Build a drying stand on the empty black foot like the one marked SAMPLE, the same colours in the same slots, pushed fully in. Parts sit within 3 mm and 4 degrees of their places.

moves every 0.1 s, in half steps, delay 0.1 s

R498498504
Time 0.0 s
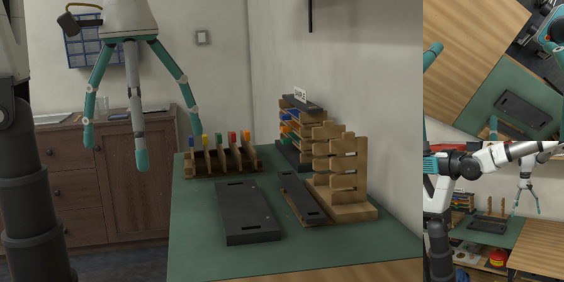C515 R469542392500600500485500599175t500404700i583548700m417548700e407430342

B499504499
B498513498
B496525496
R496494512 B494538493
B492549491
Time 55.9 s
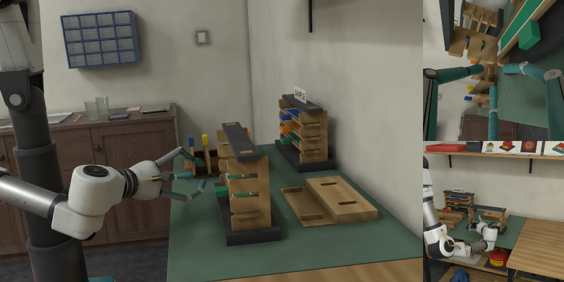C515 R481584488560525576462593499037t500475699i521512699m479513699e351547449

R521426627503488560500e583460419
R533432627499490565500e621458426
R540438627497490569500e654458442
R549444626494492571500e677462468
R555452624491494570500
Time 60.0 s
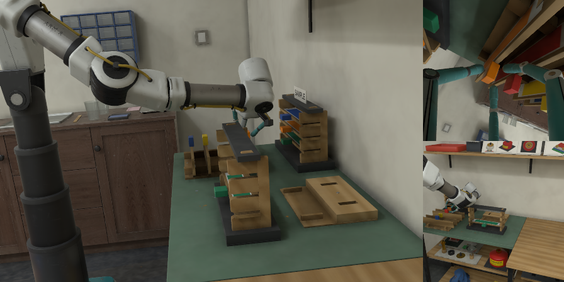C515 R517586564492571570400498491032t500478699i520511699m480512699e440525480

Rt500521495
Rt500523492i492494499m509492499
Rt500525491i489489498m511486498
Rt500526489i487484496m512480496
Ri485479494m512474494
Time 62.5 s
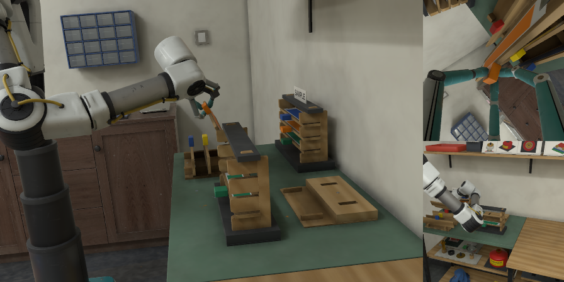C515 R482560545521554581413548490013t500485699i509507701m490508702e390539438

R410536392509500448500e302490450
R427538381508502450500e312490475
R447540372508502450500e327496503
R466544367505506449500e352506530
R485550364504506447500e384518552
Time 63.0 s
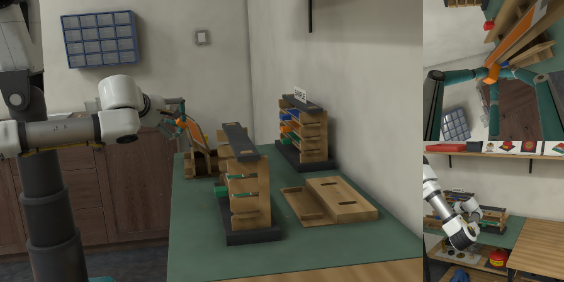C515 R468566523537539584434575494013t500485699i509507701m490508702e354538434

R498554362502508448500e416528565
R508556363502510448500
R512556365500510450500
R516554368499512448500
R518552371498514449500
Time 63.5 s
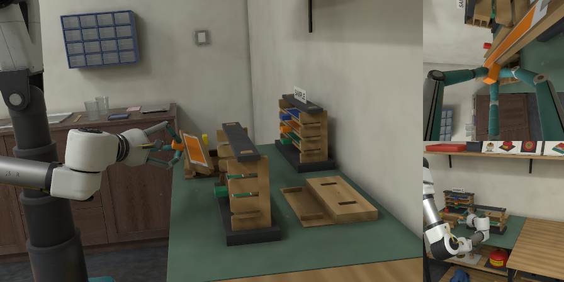C515 R469576496552523582463593498013t500485699i509507701m490507702e343544446

R520550374496514450500
R519548383496514454500
R516536404496512462500
R512526430497510473500
R505514461499506484500
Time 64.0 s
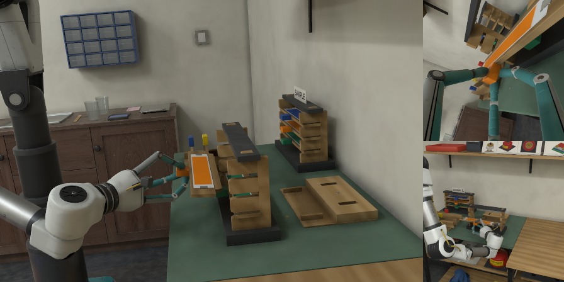C515 R473584472564506577493600498013t500485699i509507701m490507702e351549452

hold
hold
R500498500499500498500
hold
hold
R502496503
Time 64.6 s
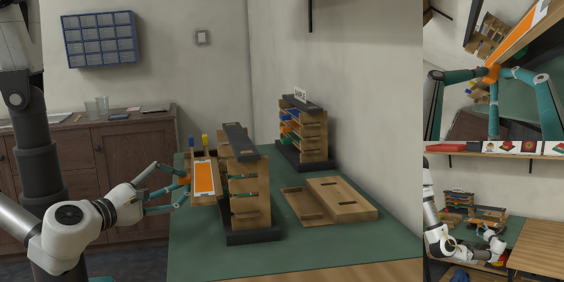C515 R474586468565503576498600498013t500485699i509507701m490507702e352549452

R507496503497498499500
R517496503
R527496504496496501500
R540494507
R553494508497496499500
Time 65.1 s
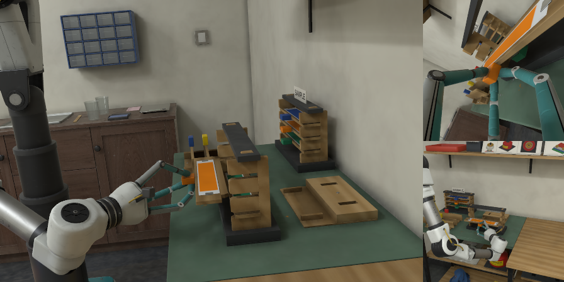C515 R478585468564505577497600496013t500485699i509507701m490507702e356549451

R560496508
R563496509
R557496506
R548496507
R539498505
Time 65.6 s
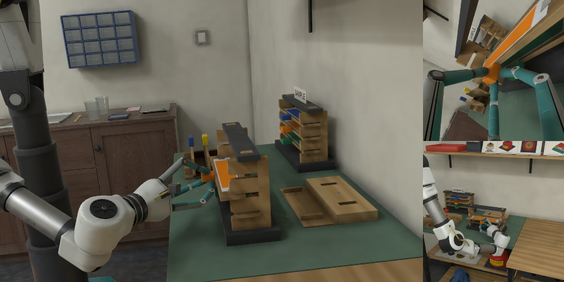C515 R489585469563505577498600496013t500485699i509507701m490507702e368550450

R531496504
R522496505
R514496503
hold
hold
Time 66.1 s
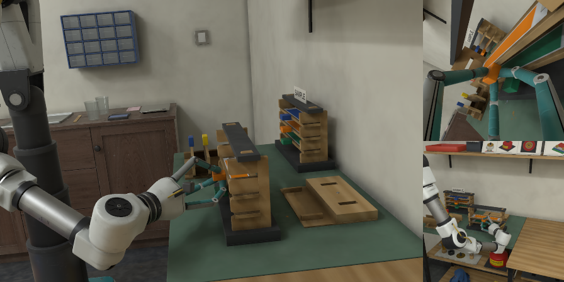C515 R494585470563505577498600495013t500485699i509507701m490507702e372549450

hold
R499496503
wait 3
Rt500499499i505503500m497502500
Rt500485500i509505500m496503500
Rt500486499i512506500m494503500
Rt500484499i510505500
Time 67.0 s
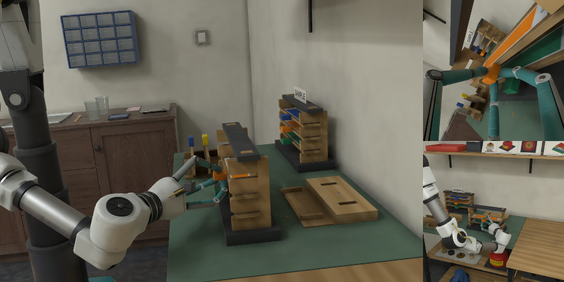C515 R494585470563505577498600495026t500476699i514510701m487509701e372549450

R497498502t500499500i499500500m500499500
Rt500505501i494497500m503498500
Rt500508501i493496500
hold
Ri498499500
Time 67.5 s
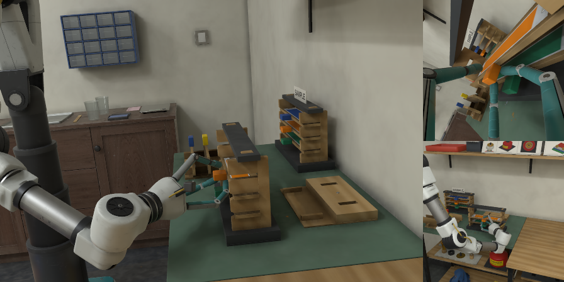C515 R494585470563505577498600495026t500475699i514510701m486509702e372549451

Rm501499500
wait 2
R488498500t500500501i508503499m492503498
R474496500
R452494503501498504500i507502499m493503498
R432492513499496510500
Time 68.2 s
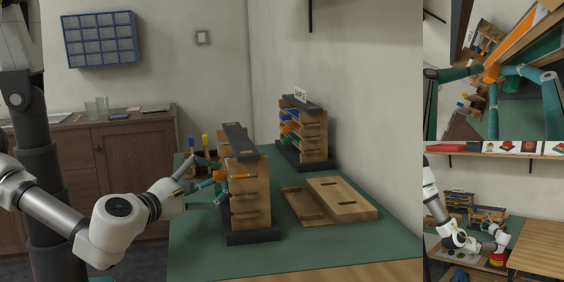C515 R492585470563505577498600495034t500475700i520512700m480511700e369549450

R426486537501492523500
R428480566502490537500e423484477
R445472598502486551500e439476466
R460470622502484561500
R472466636501486567500
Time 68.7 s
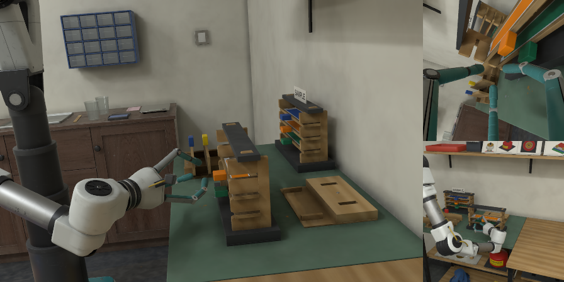C515 R480583480556517581477597496036t500476700i521512699m479512699e355546445

R478468641500488569500
R482470644498490570500
R486472646495492573500
R488474646492496572500e592466451
R491476647489498571500e613474469
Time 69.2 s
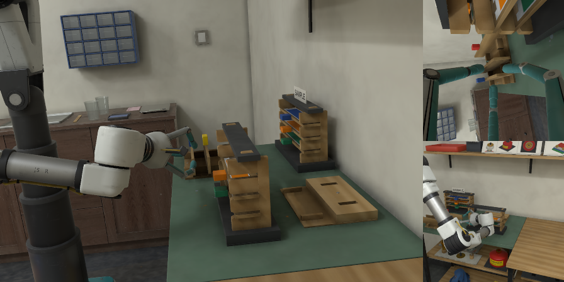C515 R475579508536540585435576492036t500476700i521512699m479512699e364538433

R494478648487500571500e628484490
R495480646483502569500e640490513
R497482648480504568500e647498538
R497480648477506567500e648502561
R496480644476508566500e645506582
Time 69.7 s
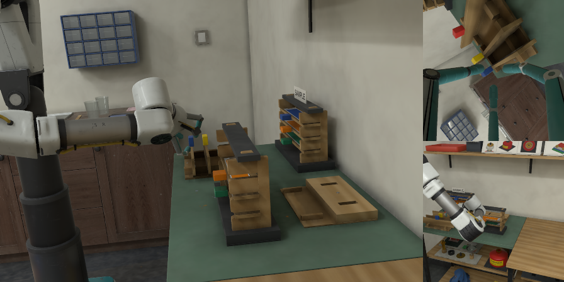C515 R473577537512559580408537487036t500476700i521512699m479512699e390537436

R495482635476508561500
R496484610478508550500
R496488582483506535500
R496492548490504521500
R496494524
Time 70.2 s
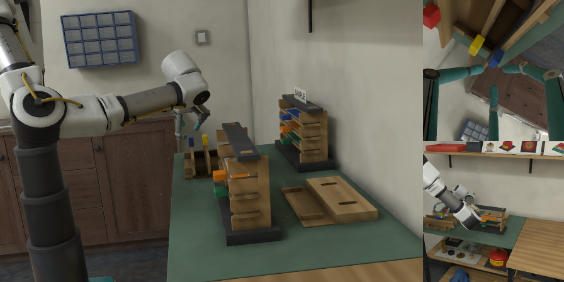C515 R472576559493570571401501489036t500476700i521512699m479512699e411538451

R497496509498500504500
hold
hold
hold
R498508501
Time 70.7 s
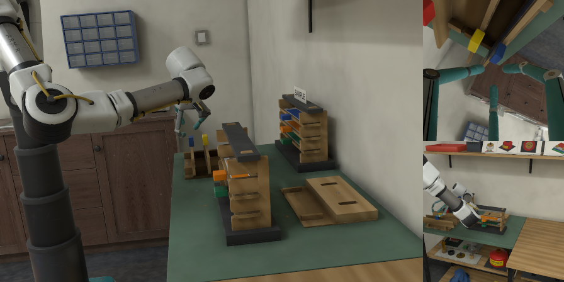C515 R472575561491571570401498490036t500476700i521512699m479512699e412538452

R498522501
R499540503
R499552503
R499550503
R498538501
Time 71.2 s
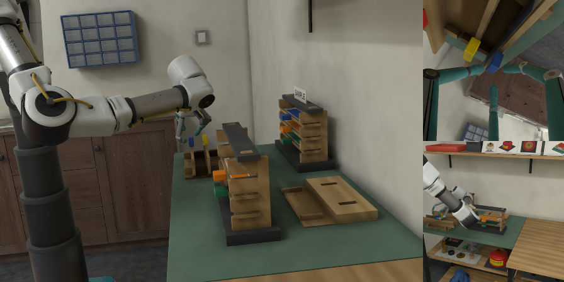C515 R472583561491571570401497489036t500476700i521512699m479512699e411539453

R498522501
hold
hold
hold
hold
Rt500513500i488493500m511493500
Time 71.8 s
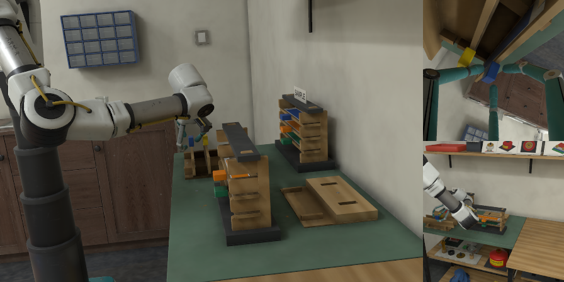C515 R472586561491571570401498490036t500476700i521512699m479512699e410540454

Rt500521496
Rt500521495
Rt500525491i494495499m509493499
Rt500526489i492490497m512487497
Rt500526489i489484496m514480495
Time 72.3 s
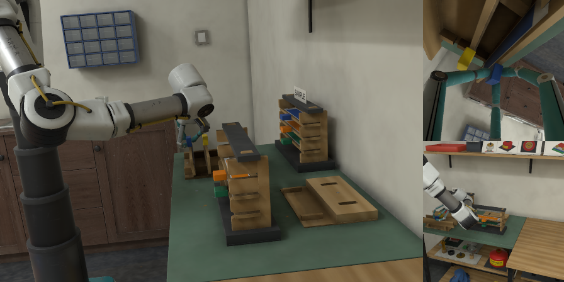C515 R472586561491571570401498490016t500489698i512512701m490513702e410540454

Rt500526489i487478493m514474492
Ri485474491m513471490
Ri486470489m511472490
R498498501
hold
hold
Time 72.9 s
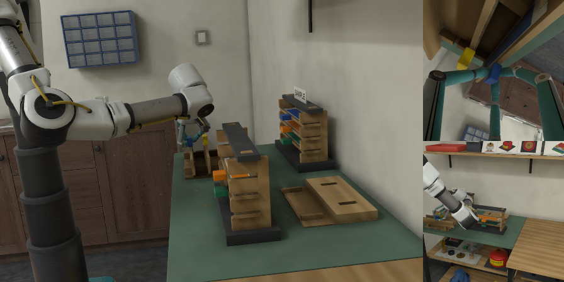C515 R472586561491571570401497490014t500486699i510507701m491508701e410540454

R498488501
R499476503
R501450502
R501426502
R498406494502500496500
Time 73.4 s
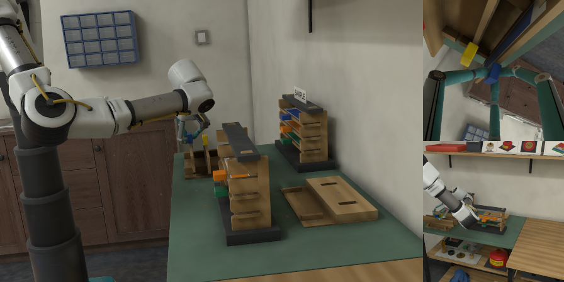C515 R472580561491571570401497490014t500485699i510507701m491508701e411538453

R496400483505498490500
R490412463510498479500e476484449
R489430443514496470500e446488432
R485452422517496460500
R485468407516494456500
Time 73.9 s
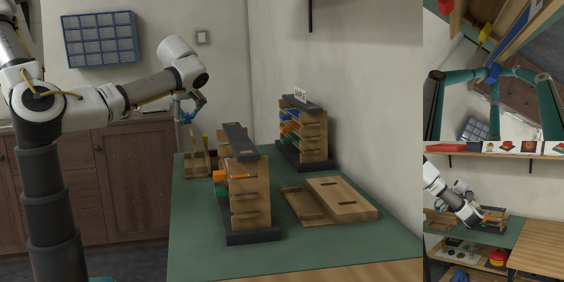C515 R472564551502566575402516489014t500485699i511507701m491508701e406535442

R484482398517496453500
R486488394516496451500
R486494392516496451500
R488500391515498450500e369482442
R491508388515498450500e368490462
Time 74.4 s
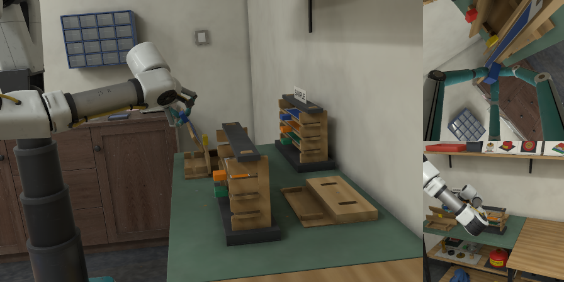C515 R470561533518555581411544489014t500485699i511507701m491508701e383531427

R491514388512500449500e366500482
R492516386509502448500
R492518386508504450500
R492520386507504448500
R493522387507506448500
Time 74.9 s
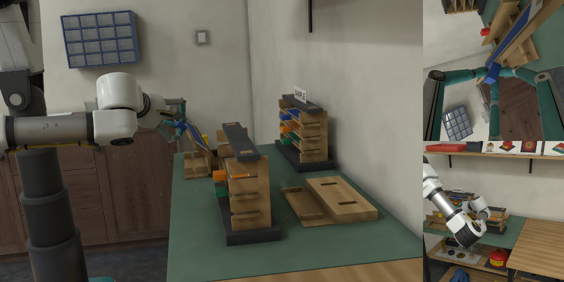C515 R470563511535541585431572494014t500485699i511507701m491508701e359532426

R495526391504508447500
R498528394502510448500
R501530399499512448500
R504534404498512449500
R506536407498514449500
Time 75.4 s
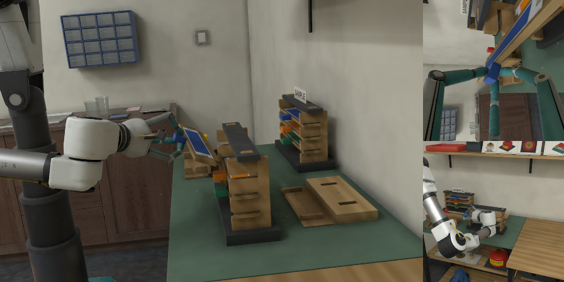C515 R471569487553523582463593498014t500485699i511507701m491508701e345539438

R508536411498514449500
R511536414497514452500
R510534420496512454500
R508528435498510463500
R504520452499508472500
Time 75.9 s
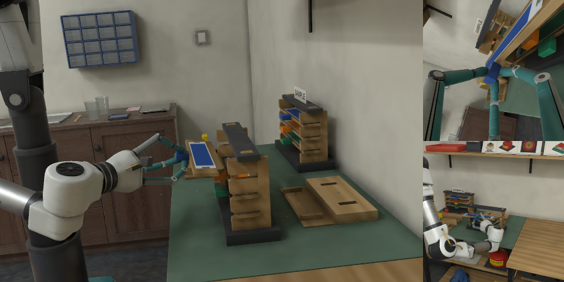C515 R474575471564506577492600498014t500485699i511507701m491508701e347546449

hold
R500504488499502491500
hold
hold
hold
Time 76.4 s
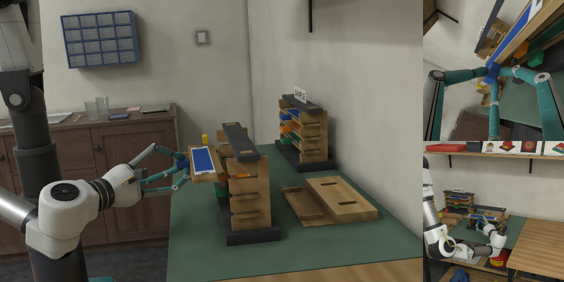C515 R474576468565503576498600498014t500485699i511507701m491508701e349548451

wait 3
R501496502
hold
hold
R499498503
hold
hold
R502498503
R505496504503502501500
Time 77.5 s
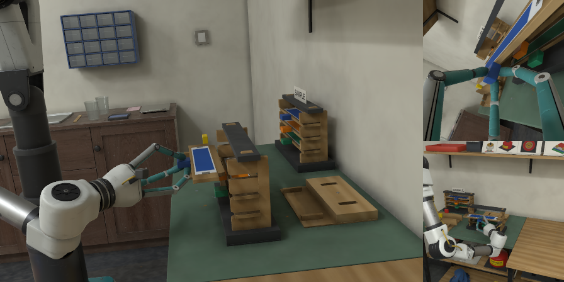C515 R475576468565503576497600498014t500485699i511507701m491508701e349548451

R516496506
R526496507504504502500
R542498509
R553498508504502502500
R560498508
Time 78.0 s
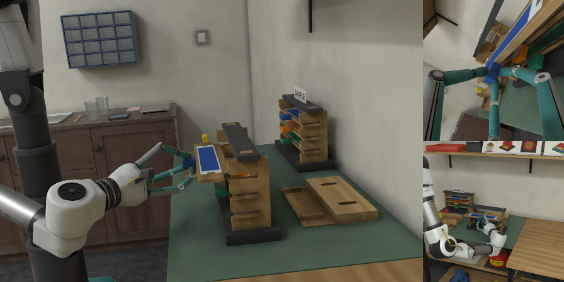C515 R479576469566502575496600500014t500485699i511507701m491508701e354549451

R560496508
R553496508
R545496506
R535498506
R528498503
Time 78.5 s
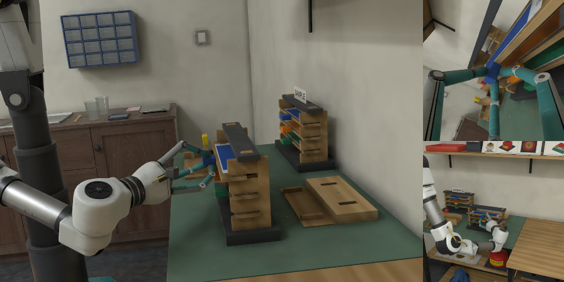C515 R491576470566502575496600501014t500485699i511507700m491508701e363550451

R521496503
R514496503
hold
R502498503
hold
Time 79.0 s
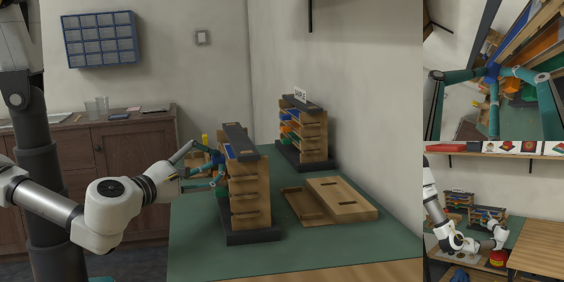C515 R494575470566502575496600501013t500485699i510507700m491507700e366550451

hold
Rt500500498i505503500m495503500
Rt500486499i509505500m492505500
Ri512507500m488507500
Rt500484499i510505500m490505500
Rt500496501i500499500m499499500
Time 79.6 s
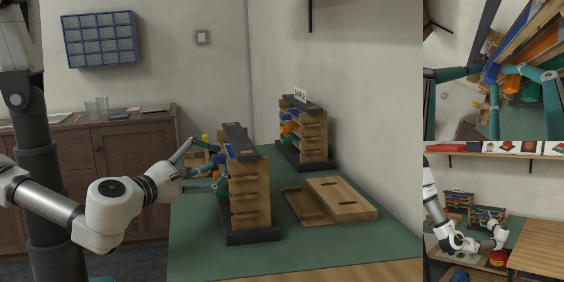C515 R494576470566502575496600501040t500470698i521513700m480514700e367550451

Rt500502501i495497499m504496499
Rt500506501i494496499m505495499
Ri496498499
Ri498499500
hold
hold
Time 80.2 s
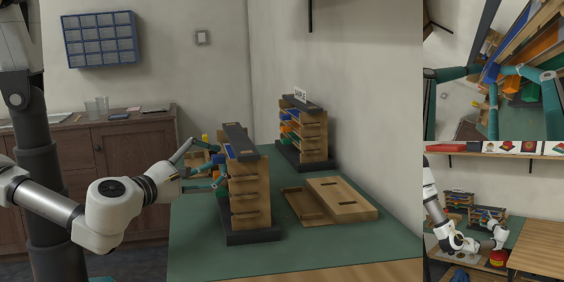C515 R494576470566502575496600501030t500473699i515509700m484510700e366550451

hold
R487496502t500501501i507504500m493503500
R473496499t500499501i509505500m491505500
R449490495t500498500
R430482491m497502500
R419466486e425490494
R419454482
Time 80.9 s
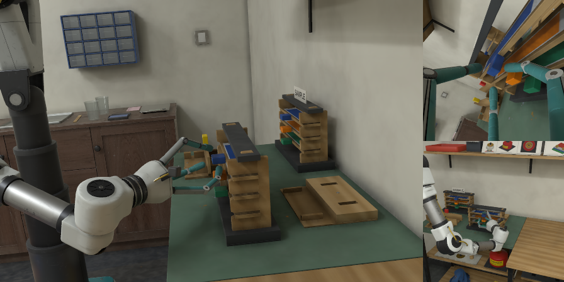C515 R487574469566502575496600501044t500472699i524514700m475514700e357549450

R433452482
R450458485
R470472491
hold
R494492502
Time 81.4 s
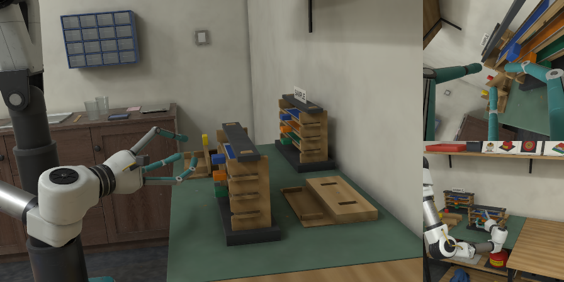C515 R476567466566502575496600501044t500471699i524514700m475514700e347547449

hold
hold
hold
hold
hold
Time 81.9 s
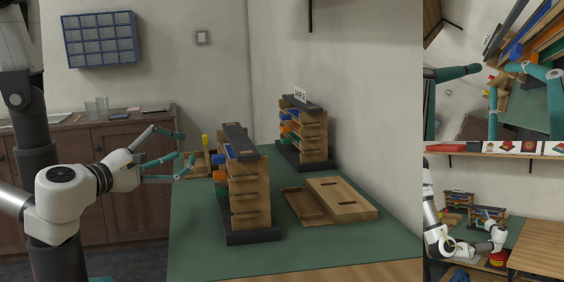C515 R476567466566502575496600501044t500471699i524514700m475514700e347547449

hold
hold
hold
hold
hold
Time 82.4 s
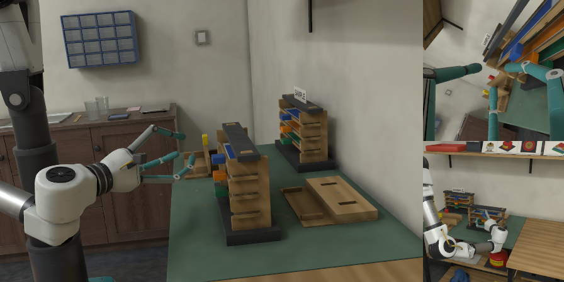C515 R476567466566502575496600501044t500471699i524514700m475514700e347547449

done
